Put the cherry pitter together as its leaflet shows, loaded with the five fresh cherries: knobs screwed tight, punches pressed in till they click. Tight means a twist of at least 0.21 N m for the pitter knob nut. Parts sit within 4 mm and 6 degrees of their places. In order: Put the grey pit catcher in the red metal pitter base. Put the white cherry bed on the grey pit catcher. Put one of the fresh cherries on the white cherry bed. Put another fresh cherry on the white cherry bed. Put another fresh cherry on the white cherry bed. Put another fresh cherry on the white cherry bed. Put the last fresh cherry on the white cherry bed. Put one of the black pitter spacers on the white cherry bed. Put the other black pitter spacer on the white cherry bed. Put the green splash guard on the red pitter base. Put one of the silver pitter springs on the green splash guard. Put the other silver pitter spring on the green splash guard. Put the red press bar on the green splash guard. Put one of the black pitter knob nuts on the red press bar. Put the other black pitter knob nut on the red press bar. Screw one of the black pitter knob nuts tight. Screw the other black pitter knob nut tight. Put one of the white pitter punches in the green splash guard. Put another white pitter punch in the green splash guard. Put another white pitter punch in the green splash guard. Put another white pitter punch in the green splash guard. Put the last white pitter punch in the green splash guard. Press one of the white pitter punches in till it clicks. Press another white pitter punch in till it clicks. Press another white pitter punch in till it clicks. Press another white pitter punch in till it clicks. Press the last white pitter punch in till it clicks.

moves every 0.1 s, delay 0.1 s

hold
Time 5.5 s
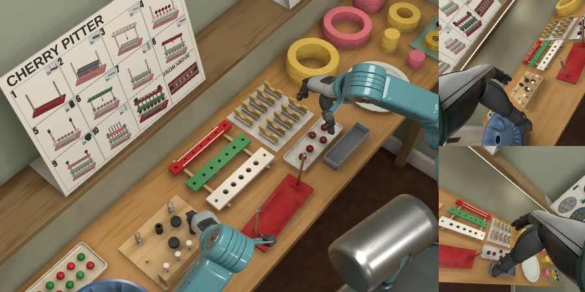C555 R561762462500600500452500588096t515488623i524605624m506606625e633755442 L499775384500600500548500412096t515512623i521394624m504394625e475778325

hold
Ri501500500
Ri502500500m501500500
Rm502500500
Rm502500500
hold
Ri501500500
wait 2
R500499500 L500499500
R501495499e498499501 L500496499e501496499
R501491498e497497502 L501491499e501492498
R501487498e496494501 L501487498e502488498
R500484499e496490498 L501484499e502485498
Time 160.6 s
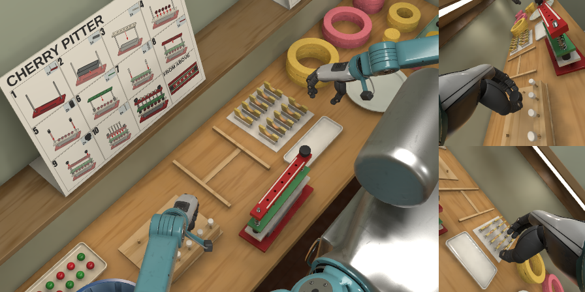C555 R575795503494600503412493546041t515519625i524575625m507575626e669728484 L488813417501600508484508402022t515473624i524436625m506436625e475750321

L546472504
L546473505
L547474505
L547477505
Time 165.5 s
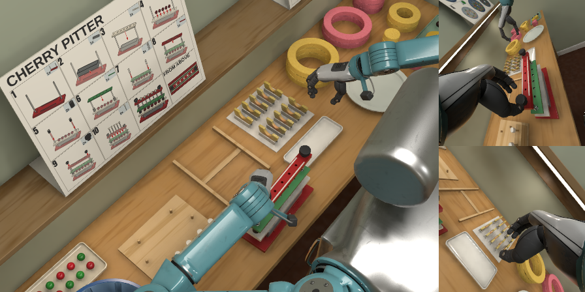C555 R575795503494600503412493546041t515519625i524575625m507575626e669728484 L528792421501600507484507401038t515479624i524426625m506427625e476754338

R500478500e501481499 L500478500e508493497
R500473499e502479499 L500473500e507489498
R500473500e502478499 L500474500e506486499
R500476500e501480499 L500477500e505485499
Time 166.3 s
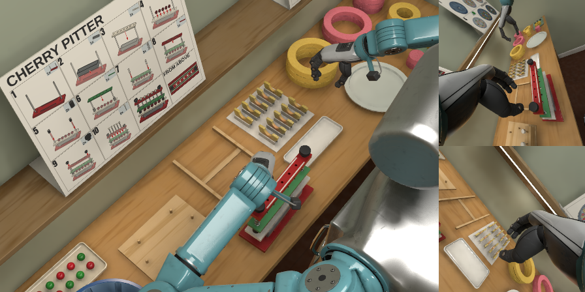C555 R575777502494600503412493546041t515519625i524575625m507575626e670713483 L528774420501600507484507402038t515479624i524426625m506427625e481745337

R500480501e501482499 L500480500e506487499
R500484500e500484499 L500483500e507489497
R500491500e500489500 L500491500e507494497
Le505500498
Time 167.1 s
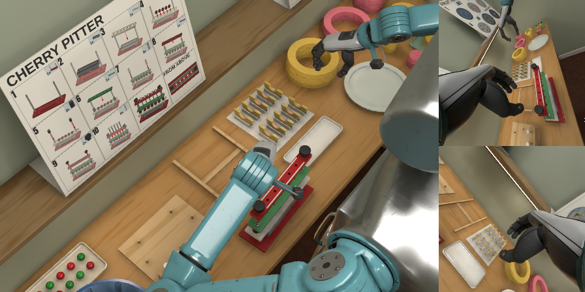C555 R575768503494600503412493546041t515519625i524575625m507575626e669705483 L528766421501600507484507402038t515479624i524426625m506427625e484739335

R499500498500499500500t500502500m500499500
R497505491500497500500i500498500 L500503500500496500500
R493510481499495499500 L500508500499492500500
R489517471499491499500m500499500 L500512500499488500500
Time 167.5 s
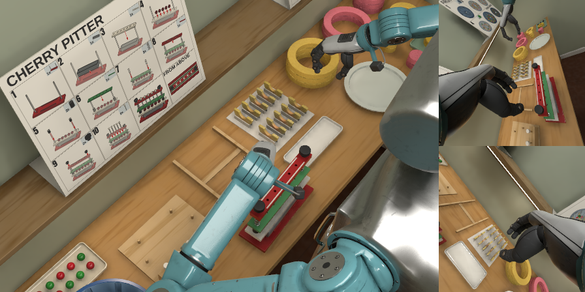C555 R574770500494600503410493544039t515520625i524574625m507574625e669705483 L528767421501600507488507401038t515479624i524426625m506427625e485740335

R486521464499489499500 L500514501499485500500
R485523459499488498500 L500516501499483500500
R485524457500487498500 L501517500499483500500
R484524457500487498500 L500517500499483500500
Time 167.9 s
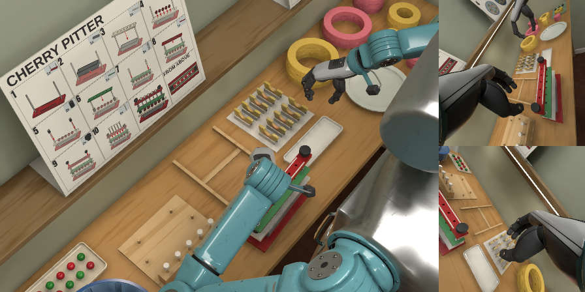C555 R568779485496600501404496529038t515521625i524573625m507573625e665716483 L528773421500600505510505401038t515479624i524426625m506427625e489745337

R484524458499487498500 L500517500499482500500
R485523461499488498500 L500517500499482500500
R487522465500489499500 L500517501499482500500
R490518474500492499500 L500517501499483500500
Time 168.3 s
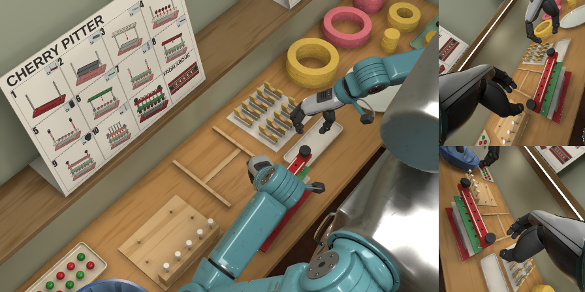C555 R562789468499600500401499511038t515521625i524573625m507573625e658731482 L528780421499600503535504406038t515479624i524426625m506427625e495752338

R494513484500494499500 L500518500498483500500
R497507493 L500517500498483499500
R499503497 L500517501499482499500
L500516501499483500500e514509506
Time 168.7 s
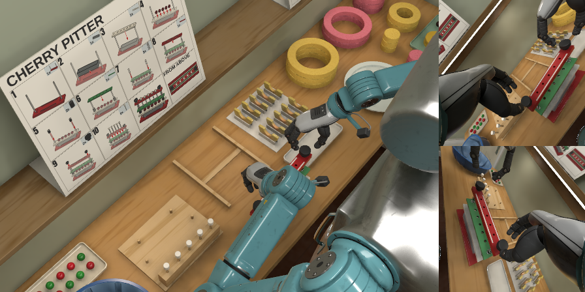C555 R559793462500600500400500504038t515521625i524573625m507573625e653738480 L528787421500600501558501418038t515479624i524426625m506427625e502758341

L500515500499485500500e512507506
L500511500500489500500
L500507500500493500500
L500503500500496500500
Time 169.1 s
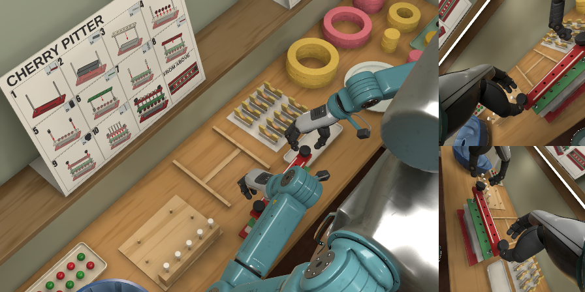C555 R559793461500600500400500504038t515521625i524573625m507573625e653738480 L528793421500600500572500431038t515479624i524426625m506427625e508761343

hold
hold
hold
R500502501500497500500 L500503500
R500505501500493500500 L500505500500499500500
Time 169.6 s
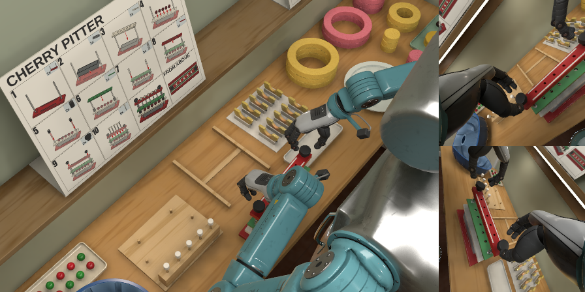C555 R559793461500600500400500504038t515521625i524573625m507573625e653738480 L528793421500600500574500433038t515479624i524426625m506427625e509762343

R499508500500490500500 L499508501500497500500
R499509500500488500500 L499509501500497500500
R499509501500486500500 L500510501500497500500
R500509501500485500500 L500510500500497500500
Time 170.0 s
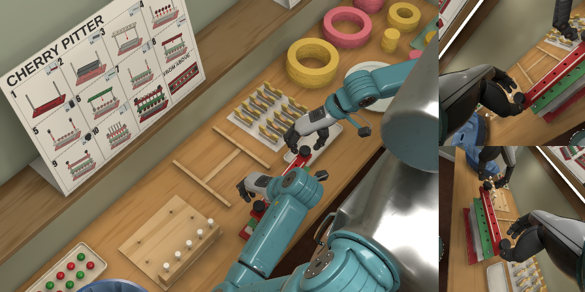C555 R559796461500600500400500491038t515521625i524573625m507573625e653737481 L528796421500600500576500435038t515479624i524426625m506427625e510763343

R500507501500484500500 L500507500500496500500
R500505500500482500500 L500505500500496500500
R500503500500472500500 L500502500500494500500
R500501500500462499500 L499501500500491500500
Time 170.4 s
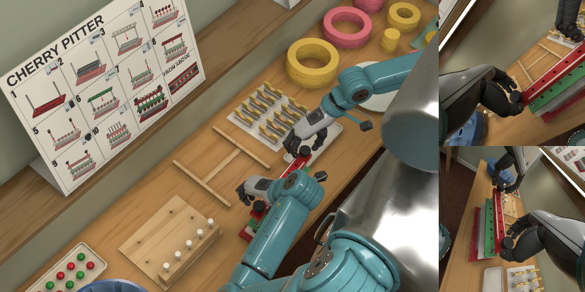C555 R559799462500600500405500468038t515521625i524573625m507573625e650735483 L528800421500600500579500439038t515479624i524426625m506427625e512764343

R499499501500455500500 L499500501500489500500
R499499499499452500500 L500500500500489500500
R500500499499452500500 L500500500500489500500
R500499499500452500500 L500500500500489500500
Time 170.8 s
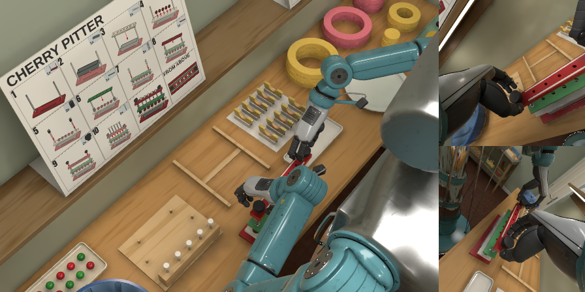C555 R559800462500600500441500419038t515521625i524573625m507573625e639735486 L528800421500600500587500451038t515479624i524426625m506427625e516765345

R500500499500452500500 L500500500500489500500e507501508
R500500500500452500500 L501500500500489500500
R500500500501452499500 L500500500500489500500
R500500500501453499500 L500500500500490500500
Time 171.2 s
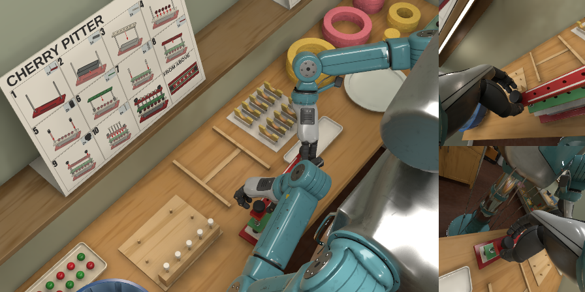C555 R559800462499600499506499400038t515521625i524573625m507573625e623737486 L528800421500600500594500466038t515479624i524426625m506427625e519766348

R500500500501462499500 L500500499500492500500
R500500500501472500500 L500500500500494500500
R500500500501485500500
hold
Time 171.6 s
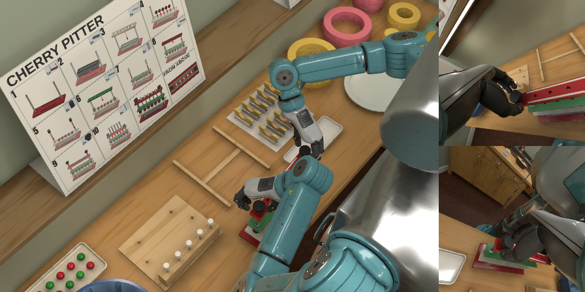C555 R559799462499600499558500418038t515521625i524573625m507573625e610737484 L528800421500600500597500478038t515479624i524426625m506427625e523767350

L500499500500499500500
hold
R500500500500500500500 L500500500
R500501500t500505500i500495500m500495500 Lt500496500i500505500m500504500
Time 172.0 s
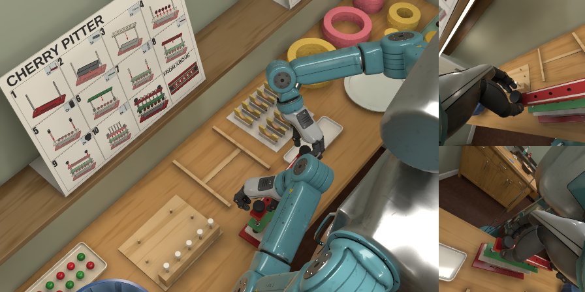C555 R559799462500600500561500421038t515521625i524573625m507573625e608737484 L528800421500600500598500479038t515479624i524426625m506427625e523767351

L501501500500501500500
R500501500500501500500t500505500i500495500m500495500 L500501500500502500500i500505500m500504500
R500501500500502500500t500505500i500495500m500495500 L500501500500502500500t500497500i500505500m500504500
R501501501500504500500t500505500i500495500m500495500 L500501500500503500500i500505500m500504500
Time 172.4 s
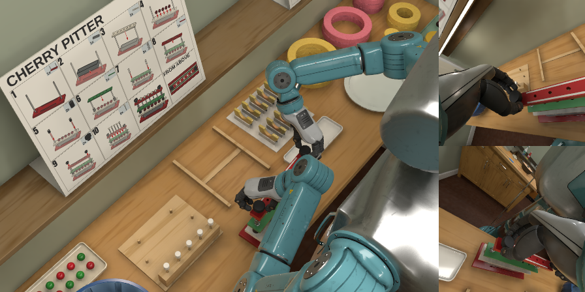C555 R559800462500600500561500421028t515525625i524568625m507568625e608737484 L528800421500600500597500478029t515476624i524432625m506431625e523767350

R501501500500505500500t500500499i500495500m500495500 L500501500500505500500t500497500i500505500m500504500
R500502500500510500500t500503499i500498499m500498499 L499501500500511500500t500502500i500501500m500504500
R500502500500519500500t501511498i499496499m500496498 L499501500500519500500m500505500
R500501501500531500500t502518496i499494498m499494497 L500500500500531500500t500497500i499503499m501500500e471491482
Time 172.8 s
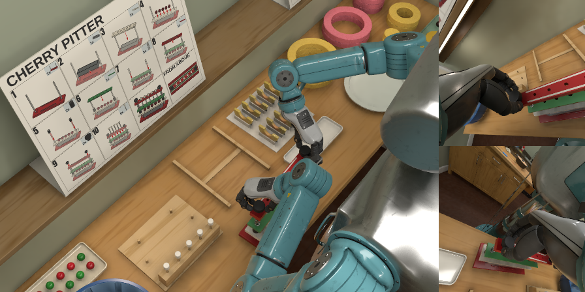C555 R559800462500600500551500414024t514526624i524565625m507565626e610737484 L528800421500600500594500466026t515476624i524435626m506435625e521767349

R500501501500544500500t503520495i499492498m499492497 L501500500500544500500t500490498i499506498m500502498
R500501500500553500500i499491497m499491496 L501500500500553500500t501489498i499507498m500502498
R500501500500557500500i498490497e551497503 L500500500500556500500t500489498m500505498e452470473
R500501500500557500500m500491497 L500500500500557499500t500488497i499508498m500506498
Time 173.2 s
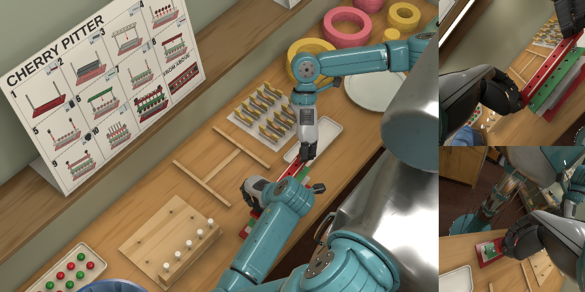C555 R559800462500600501488501401022t514528624i524565625m506565625e624738485 L528800421499600500554500416023t516474624i524435625m506436624e506761339

R500501500499557501500t504519494 L500500500500557499500t501486497i499509498
R501501500499556501500 L501500499500555499500t501485496i498510497m500507497
R501501500500552501500e537502489 L501500499500551499500t501484496m500508497
R500501499500548501500e531519478 L500501499499548499500
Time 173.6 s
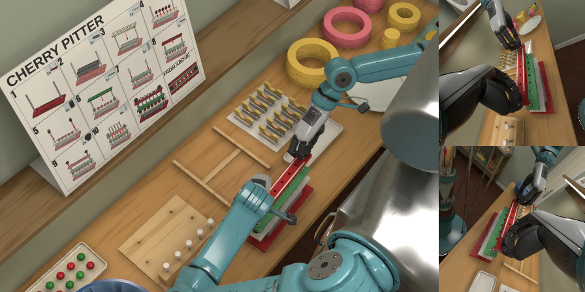C555 R559800462501600500420501440022t515528624i524565625m506565625e644735485 L528800421499600500477500403022t515473624i524436625m506436625e489746334

R500500498500545501500e526533467 L499500499499546499500
R500501499500545501500e519537462 L499500499500544499500
R500501499500547500500 L499501499500545500500
R499500499500550500500 L499500500500549500500
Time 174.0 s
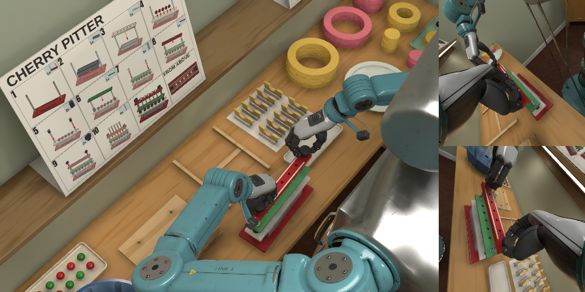C555 R559800462500600500400500501022t514528624i524565625m506565625e654746473 L528800421500600500422500437022t515473624i524435625m507436625e481732344

R499501500500554500500 L499500500499554500500
R499500500500556501500 L499500500499556500500
R500500500501552500500 L500500500500551500500
R500500500501540500500 L500500500500539500500
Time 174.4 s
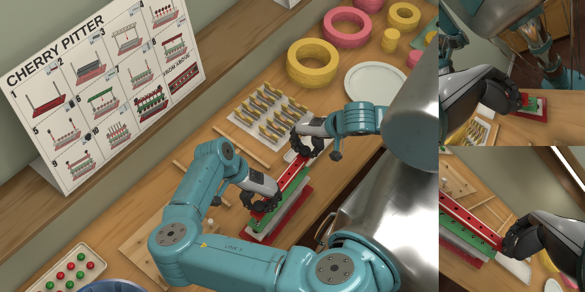C555 R559800462499600499428500570022t515528624i524565625m506564625e651763453 L528800421500600500400500508022t515473624i524435625m507436625e487731360

R499500500501525500500 L499500500500524500500
R499500500500512500500 L500500500499511500500
hold
Rt504518495i499491498m500492497
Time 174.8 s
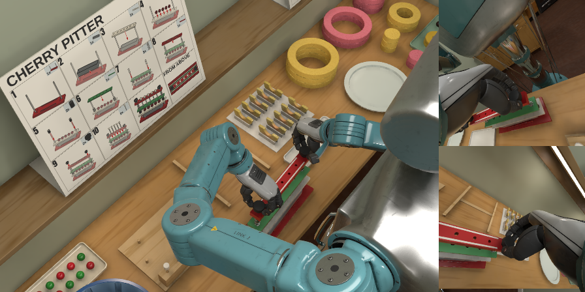C555 R559800462499600499453500588022t515528624i524565625m506564625e643770441 L528800421501600500407501538022t515473624i524436625m507436625e492731369

Rt503515496i499493498m500494498
Rt503513496i499494498 Lt502487496i499508498m499506498
R499500500501499500500t501506499i499497499m500498499 Lt501494499i500504499m500503499
Rt499500500i499500500m500501500 L499500500500499500500t500501500i500499500m500499500
R499500500500497500500t500499500i500501500 L499500500500497500500t500501500
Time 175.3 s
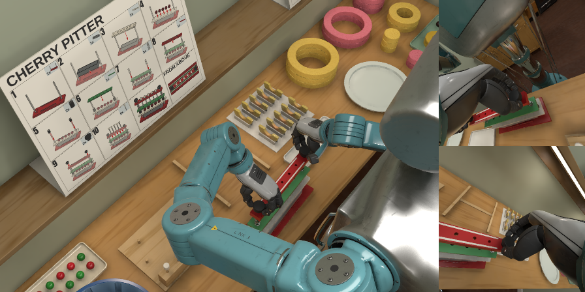C555 R559800462499600500453500588023t515527624i524565625m506565625e642770441 L528800421500600500407501538023t515474624i524435625m506436625e492731369

R500500500500494500500t500499500i500502500m500502500 L499500500500494500500t500502500i499498500m500498500e496497496
R500500500500485500500t500498500i500503500m500502500 L500500500500485500500t500502500i500498500m500498500
R500501500500474500500t500496500i500505500m500505500 L500500500501474500500t500504500i500495500m500495500
R500501500500461500500t501495500m500505500 L500500500500461500500i500494500m500495500
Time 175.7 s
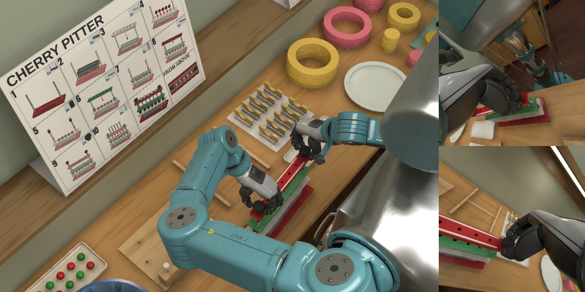C555 R559800462500600500439500580028t514524625i524568625m506567625e645768444 L528800421500600500403500522028t515476624i524433626m506433625e490730367

R500500500500451500500t501497500i500503500 L500500500500451500500i500496500e481501459
R500499500500448500500i500502500m500502500 L500500499500448500500
R501500500499450500500 L500500499500450500500
R501500500499452500500 L500500500501453500500e495509465
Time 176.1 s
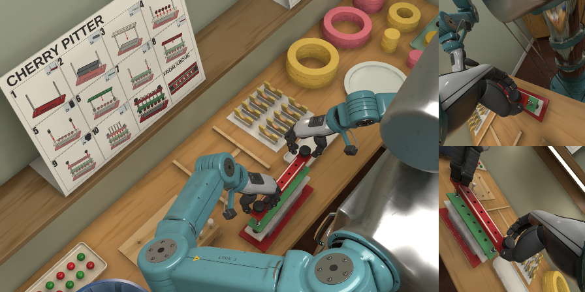C555 R559800462500600501403500523036t515521625i524572625m506572625e654756463 L528800421499600499410499455036t515479624i524428626m506428625e483731352

R500500501499453500500 L502500500501454499500e507528463
R500499501499453500500e481468534 L502500500501453499500e522546462
R500499501499451500500e473473530 L500500500500450500500e532550467
R500499502499448500500 L498500500500447500500
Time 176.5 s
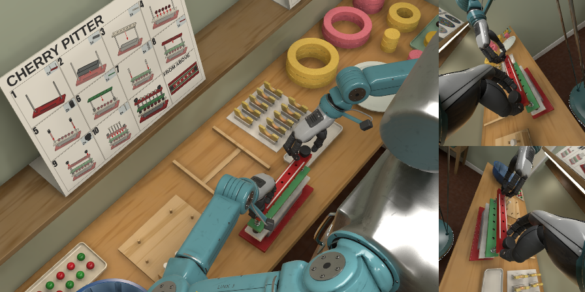C555 R559800462500600501410501457036t515521625i524572625m506572625e651741479 L528800421500600499458500409036t515479624i524428626m506428625e486741337

R500500501499445500500 L498500500500444501500
R499500500499443500500 L499500501500443501500
R499499499499443500500 L499500500500443501500
R499499499500443500500 L500501500500443501500
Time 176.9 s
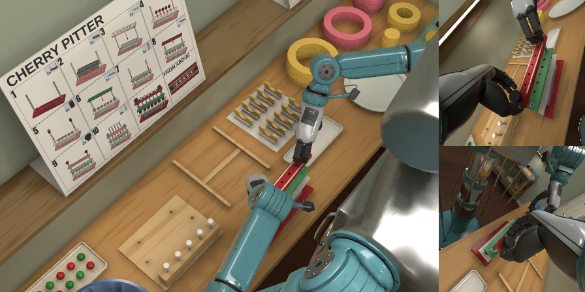C555 R559800462499600500467500406036t515521625i524572625m506572625e636739484 L528800422501600500535500406036t515479624i524428626m506428625e502758332

R500500500500443499500 L500501499499442501500e552524530
R500500500500444499500 L501501499499444501500
R500499500500455499500 L501501499499456501500
R500499500501469499500 L502501499499470500500
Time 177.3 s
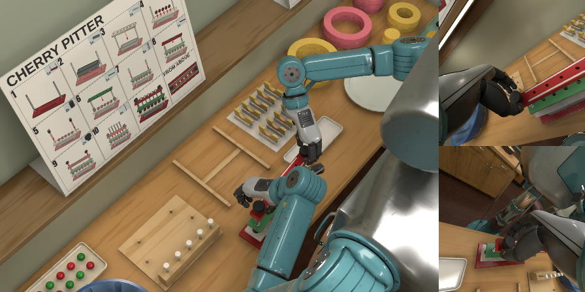C555 R559800462499600499544500410036t515521625i524572625m506572625e615740483 L527800422501600501591500460036t515479624i524428626m506428625e523769343

R500499500501484499500 L502500499499484500500
hold
hold
hold
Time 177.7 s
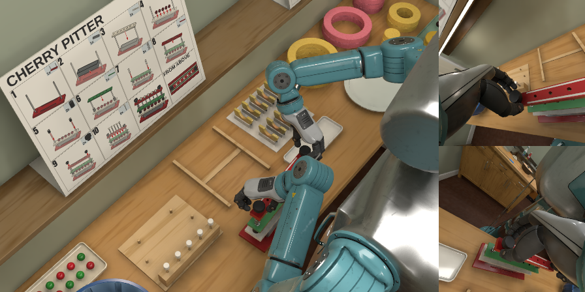C555 R559800462500600500561500421036t515521625i524572625m506572625e609739482 L528800421500600500598500479036t515479624i524428626m506428625e531770348

hold
Rt500506500i500495500m500495500 Lt500495500i500506500m500505500
L500500500500501500500
R500500500500502500500t500506500m500495500 L500500500500502500500i500506500
R500500500500503500500t500505500i500495500m500495500 L500500500500503500500t500496500i500506500m500505500
R500500500500504500500t500500499i500495500m500495500 L500499500500504500500t500501500i500506500
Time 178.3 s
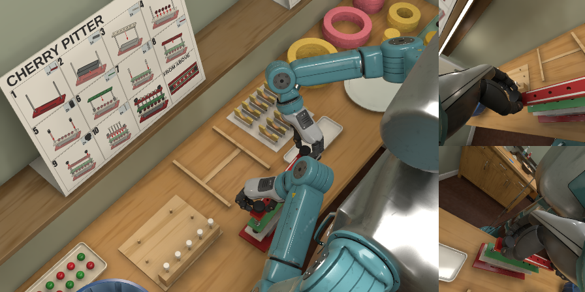C555 R559800462500600500560500420027t515526625i524568625m506567625e609739482 L528800421500600500597500477027t515475624i524433626m506432625e530770348

R500500500500507500500i500495500m500499500 L500499500500507500500i500501500m500505500
R500500500500516501500t500506499i500499500m500498499 L500500500500516500500t500496499i500503499m500501499e484498491
R500500501500526501500t501514497i499497498m500495497e520499506 L501500500500526500500t501488498i499506498m500503499
R500500500500539500500t502520495i499493497m500491496 L500500501500539500500t501482496i498510497m500506497
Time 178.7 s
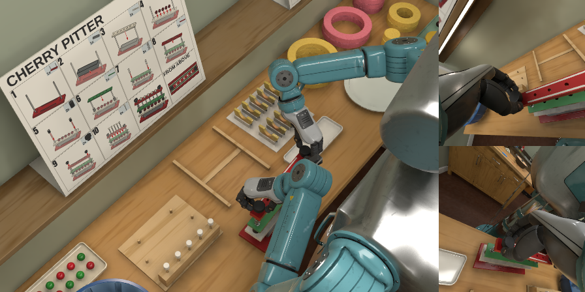C555 R559800462500600500550500413025t515526624i524565626m506566626e612739483 L528800421500600500594500465025t515476624i524435626m506436625e527770346

R500500500500550500500t502514496i499495498m500493497 L500500501500550500500t501482495i498511497m500508497
R500500500500555500500t501512497 L500500500500556500500t501482495i498512497m500509497e448476471
R500500500499556500500t502513497i499494499 L500500500500557500500
R500500500499557501500t502515496i499493498m499492497 L500500500500557499500t502482495
